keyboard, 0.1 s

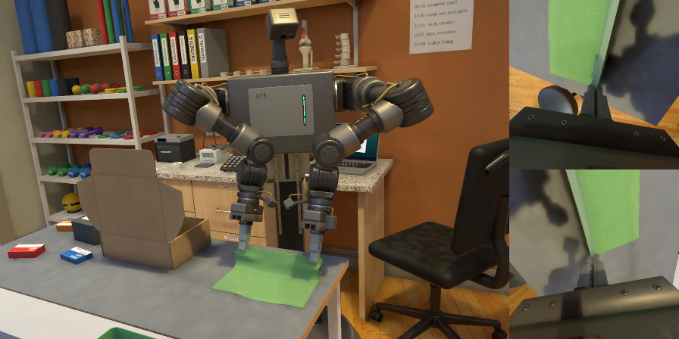R -68 491 1090, -18 93 -32, -45 -37 -81, 2. L 119 491 989, -18 93 -33, 45 37 81, 2. Base. Camera 546, -2 24 97, 100 7 0

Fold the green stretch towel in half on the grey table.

R> d7 f7 w12 x2 L> d7 f6 w12
